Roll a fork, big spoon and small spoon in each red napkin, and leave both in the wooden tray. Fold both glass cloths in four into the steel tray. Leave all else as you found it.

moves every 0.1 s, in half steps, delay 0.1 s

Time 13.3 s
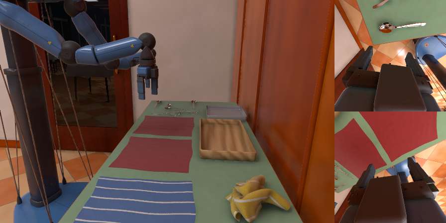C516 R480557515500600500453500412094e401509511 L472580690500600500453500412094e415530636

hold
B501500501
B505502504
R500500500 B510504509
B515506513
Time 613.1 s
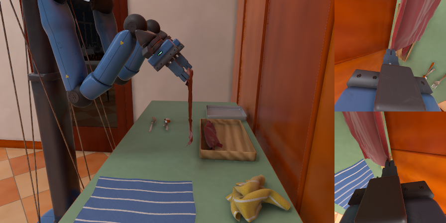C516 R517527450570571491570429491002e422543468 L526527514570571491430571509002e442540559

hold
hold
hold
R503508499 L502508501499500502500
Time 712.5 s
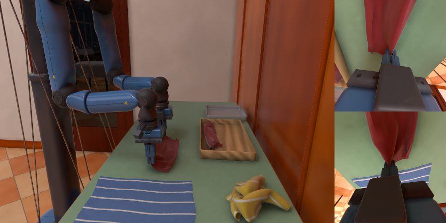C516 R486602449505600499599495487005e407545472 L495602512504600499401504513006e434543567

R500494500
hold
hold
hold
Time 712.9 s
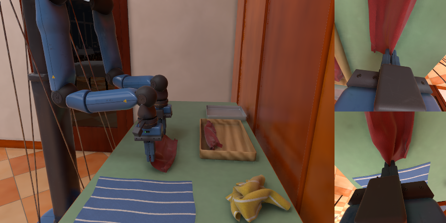C516 R486601449505600499599495487004e406545472 L495601512505600499401505513006e434543567

hold
hold
hold
hold
R503498499499500491500 L502498501499500491500
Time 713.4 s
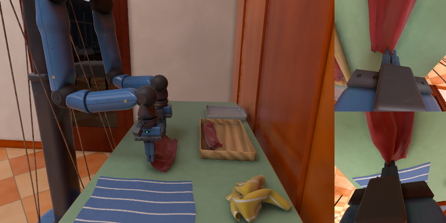C516 R486601449505600499599495487004e406545472 L495601512505600499401505513006e434543567

R507496498499500485500 L506496500499500485500
R506492500498500480500 L506492500498500480500
R506492500496500475500 L509490499496502475500
R509492499495500471500 L511492500495502471500
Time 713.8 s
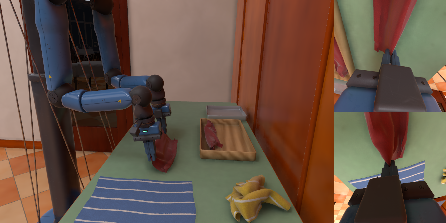C516 R487600449519598497597480487004e400544474 L497599512519598497403520513006e429544570

R511492498496500469500 L511492500496500469500
R513492498497500467500 L511492498496500469500
R513492498495500466500 L513492498494500468500
R513490498494500468500 L511492500494500468500
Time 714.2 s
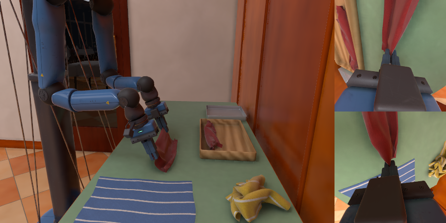C516 R490598448543590494590457488004e390543478 L499598511542591494410542512006e423545576

R511490498496500469500 L511490500496500469500
R509492499497500471500 L509492499497500471500
R509494499496500475500 L509494499496500475500
R507496498497500480500 L509494499497500480500
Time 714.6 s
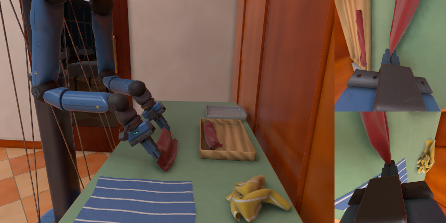C516 R492596448559580492580441489004e384542481 L501596511559580492420559511006e420545580

R504496499497500484500 L506496500499500485500
R504496499499500491500 L502498501499500491500
hold
hold
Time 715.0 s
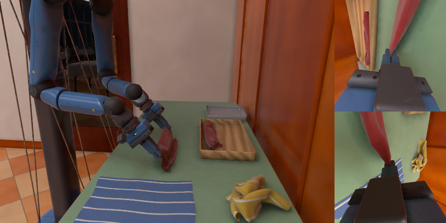C516 R494596448566574491574433490004e381541482 L502596511566574491426567510006e418545582

hold
hold
hold
hold
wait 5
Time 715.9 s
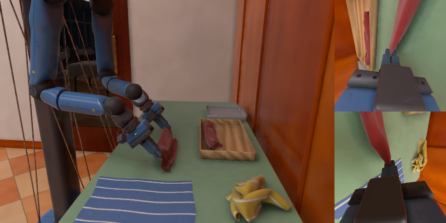C516 R493596448566575491574433490004e381541482 L502596511566574491426567510006e418545582

hold
hold
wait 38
L500498500
R498498499e497506501 Le500508500
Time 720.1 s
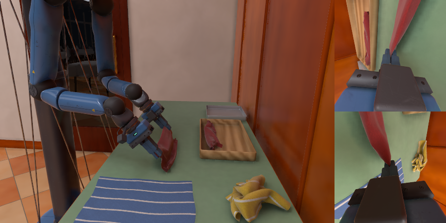C516 R493596448566575491574433490004e381541482 L502596511566574491426567510006e418545582

Re497514503 Le500516500
Re497522503 L500498500e500524500
Re497528501 Le500528500
Re497532501 Le500534500
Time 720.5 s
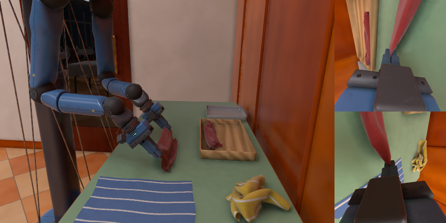C516 R493596448566575491574433490004e381543482 L502596511566574491426567510006e418548582

Re497536501 Le500536500
Re497538501 Le501538498
Re500538500 Le501540496
Re500538500 Le503538497
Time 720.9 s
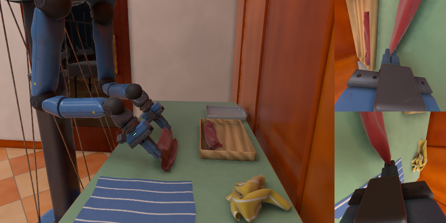C516 R493596448566575491574433490004e380551483 L502596511566574491426567510006e418556582

R502498501e502536501 Le503534497
Re503530499 L500500500e503530497
R500500500e502524501 Le503524497
Re500518500 Le503518497
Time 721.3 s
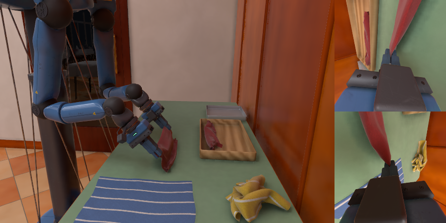C516 R493595448566575491574433490004e381559482 L502596511566574491426567510006e419563581

hold
hold
hold
hold
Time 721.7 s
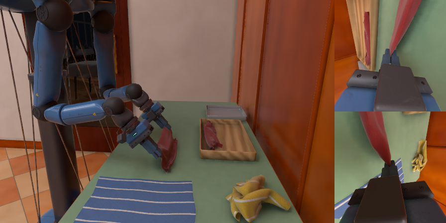C516 R493596448566575491574433490004e381561482 L502595511566574491426567510006e419566581

hold
R503488503 L503490503
R507476505 L506478506501500503500
R511468506502500501500 L508468507
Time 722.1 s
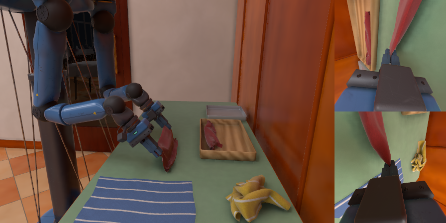C516 R494594448566575491574433490004e381562482 L503594511566575491426567510006e419566581

R514466509501500503500 L509466510501500503500
R515470512501500503500 L512470513
R516478514501500503500 L514476513501498503500
R518486521501498503500 L516486520501498504500
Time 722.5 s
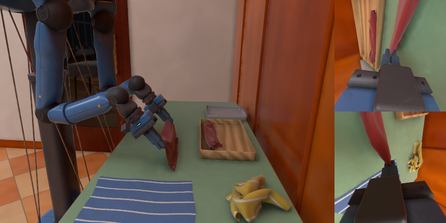C516 R497587451564576491575435490004e386563479 L506587514564576492424565510006e421566579

R520492528501500504500 L519494530
R524494540 L523496544501500503500
R528496552501500503500 L526496554501500504500
R531496562501498504500 L530496559
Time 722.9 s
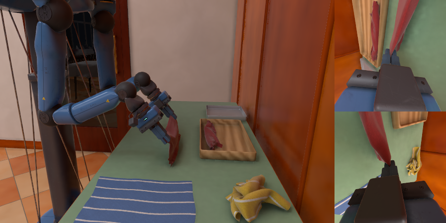C516 R503586460562578492577437489004e391564474 L511586523562578492422562511006e420566580

R533498564 L534498565501500503500
R534498567501500503500 L536498568501500504500
R536498566502500505500 L536498568501500504500
R538496562 L538498562503500503500
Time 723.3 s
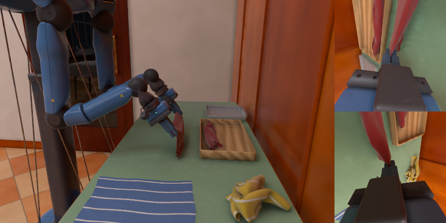C516 R510585474559580492579440489004e401566472 L519585538559580492420559511006e419566580

R539496558501500504500 L539498558502498505500
R539498547500500506500 L540498548501498504500
R538500537502500507500 L540498537501500504500
R541502527502500507500 L541500529502500507500
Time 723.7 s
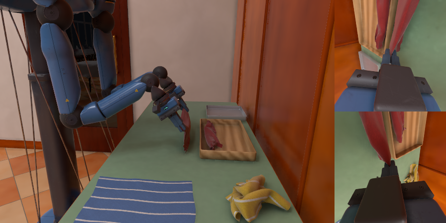C516 R519585485556583492582444489004e414565474 L528585548556583492418556511006e425566578

R543502522502498507500 L543504522502500507500
R547506517502498507500 L548508515501500509500
R551510512501500509500 L551512512503498510500
R553512506501500509500 L552512508503498510500
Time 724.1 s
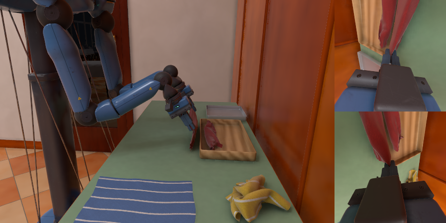C516 R528586489551586493585448489004e423564476 L537587552551586493415551512006e433565576

R552514501501500509500 L552512503501500509500
R554514498502500507500 L554514498500500506500
R555514494502500507500 L555516494502500507500
R558516493502500507500 L558516493502500507500
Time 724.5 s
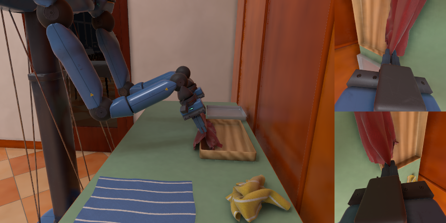C516 R541590489545589494588454488004e437560478 L549590552545589494412545512006e446562573

R558516493501500504500 L558516493501500504500
R547514493501500504500 L549514494501500504500
R536510494 L535510495501500504500
R518504496 L518502498
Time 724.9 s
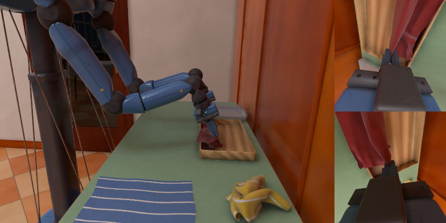C516 R553594487541591495590459488004e451554479 L562594551540591495409540512006e461556570

R504498499500500500500 L504498499
hold
hold
hold
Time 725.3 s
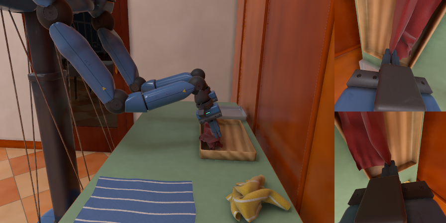C516 R554594487541591495590459488004e452553479 L562594550540591495409541512006e462555570

hold
R513502498 L513502498
R527504497 L527504495
R540506495 L540506495
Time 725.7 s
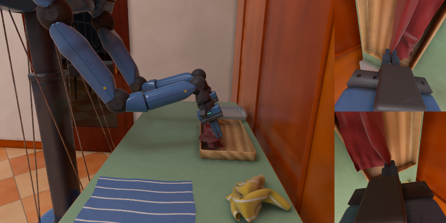C516 R557595487541591495590459488004e455552479 L565595550540591495410541512006e465554570

R547508493 L546508495
R547508493 L547508493
R544508494 L544508494
R540510495 L540510495
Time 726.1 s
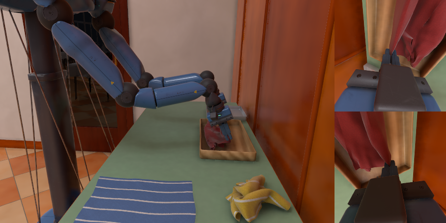C516 R568597486541591495590459488004e464545479 L576597549540592495409540512006e474547568

R537512496 L538512494499500497500
R535512495499500496500 L535514495499500496500
R534514495500500494500 L533514497500500494500
R527516497500500494500 L527514497498500493500
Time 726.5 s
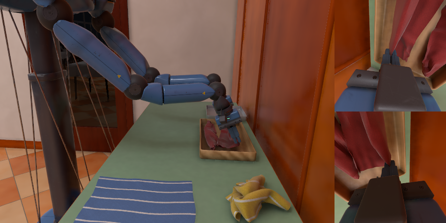C516 R576600485543590495589457488004e472538479 L584601548542590495410543512006e481541567

R518514498498500493500 L518514498498500493500
R507514498499500491500 L506514500499500491500
R500514500500500489500 L500516500500500489500
R500516500498500489500 L500516500500500489500
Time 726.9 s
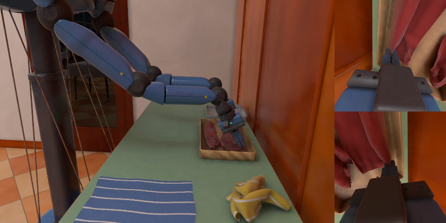C516 R578604484548587494587451488004e472538479 L586605547548587494413548512006e481542567

R500516500498500487500 L500514500498500487500
R499514502498500489500 L498514499498500489500
R499510502499500491500 L498510499499500491500
L500504500
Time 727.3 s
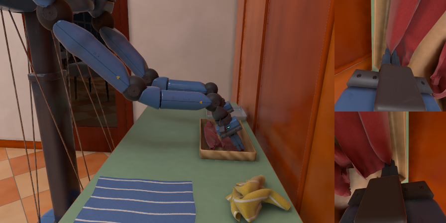C516 R578607484555583493583445489004e469540480 L587607547554584493417555511006e478544567

R498502499
hold
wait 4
L498500499
R493498502 L489500500
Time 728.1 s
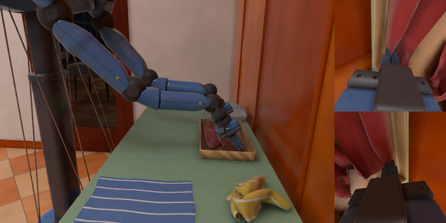C516 R578607484555583493582444489004e468541480 L586608547555583493418556511006e477545567

R484500503 L480500503
R475500504 L471498505
R471498505 L465498505
R467500503 L460500505499500502500
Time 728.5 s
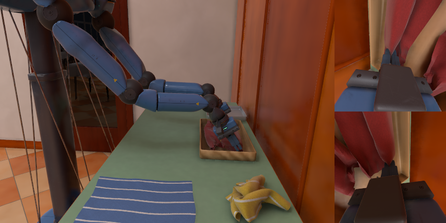C516 R575607485555583493582444489004e464544479 L583608548555583493418556511006e472549568

R467500503499500502500 L460500505
R469500504 L462500506
R471500503 L465500505501500503500
R478500503 L471498505
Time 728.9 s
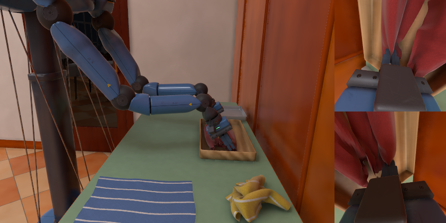C516 R568607486555583493583445489004e457550479 L574608549555583493417555511006e464554570

R484500503 L478498503
R491500501 L487502502
hold
L500500500
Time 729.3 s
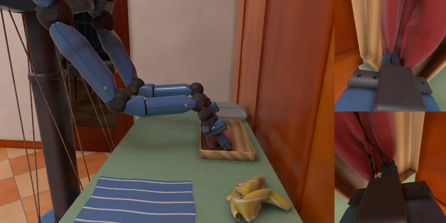C516 R564607486555583493583445489004e453552479 L569607550554584493417554511006e459557571

hold
hold
hold
hold
hold
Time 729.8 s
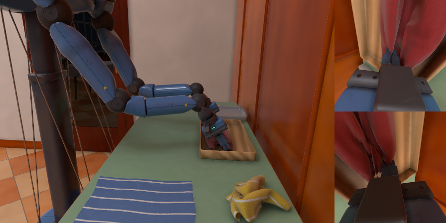C516 R564607486555583493583445489004e453552479 L569608550554584493417554511006e459557571

hold
R500498500502500501510 L500498500500500500503
R500496500502500501513 L500496500500500500511
R500494500500500500500 L503494499
R502494501500500500522 L503494499500500500520
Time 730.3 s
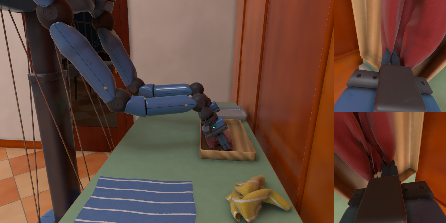C516 R564607486554584493583445489011e454552479 L569607550554584493417554511006e459557571

R502494501 L500494500
R501494498 L501494503
R499496491 L501496509
R497496484 L501496515
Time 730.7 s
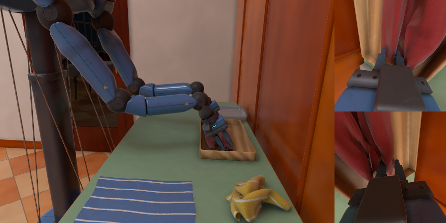C516 R565606486554584493583445489026e454552479 L569606550554584493417554511026e460556571

R497494480 L502494520
R494494481 L501492522
R492488487499500502500 L496488518499500502500
R489480494501500504500 L492482512501500504500
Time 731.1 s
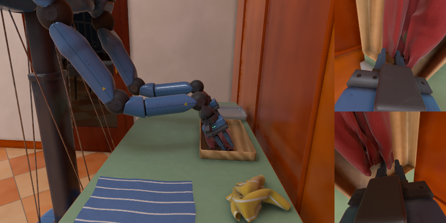C516 R564605482554584493583446489026e453553477 L570605554554584493417554511026e459557572

R486472497500500506500 L490474511502500507500
R484470498501500509506 L488470509501500509506
R485472499501500509500 L489472507501500509500
R489478500501500509500 L490478505502500507500
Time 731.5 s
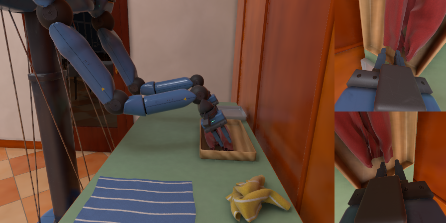C516 R560598481549587494586451489026e452553477 L567598556548587494413549512030e460556573

R494488500 L495488502501500504500
hold
hold
hold
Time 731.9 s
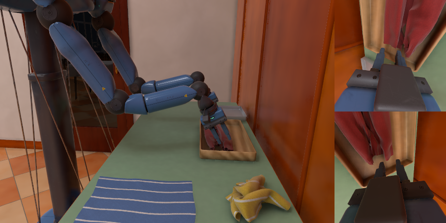C516 R559597481547588494587453488032e453553477 L566597557547588494413547512032e461556573

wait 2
R500494500 L500494500
R500482500e500486500 L500482500e500486500
R500468500e500468500 L500468500e500468500
R500454500e500458500 L498456499e500458500
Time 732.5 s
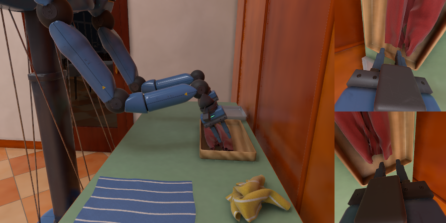C516 R560593481547588494587453488032e453550477 L567593557547588494413547512032e461553573

R497448501e502458501 L498448499e500458500
R497450501e500460500 L498450499e500460500
R500460500e500460500 L500458500e500460500
R500462500e500460500 L500462500e500460500
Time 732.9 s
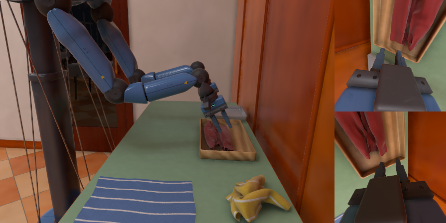C516 R559583482547588494587453488032e453543477 L566583557547588494413547512032e461546573

R500462500e500460500 L500462500e500460500
R500468500e500460500 L500468500e500460500
R498480499e498468499 L499480502e497468501
hold
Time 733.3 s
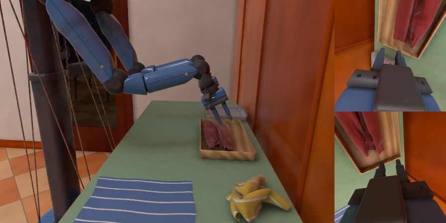C516 R560575481547588494587453488032e453533477 L566576557547588494413547512032e461537573

R500500500
hold
hold
hold
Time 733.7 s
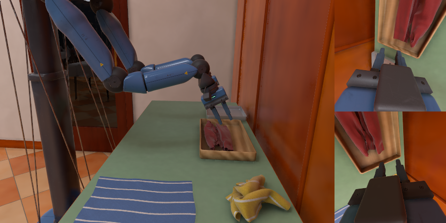C516 R560575481547588494587453488032e453532477 L566576557547588494413547512032e461535573

B500498500
B499492500
B497484500
B496476500
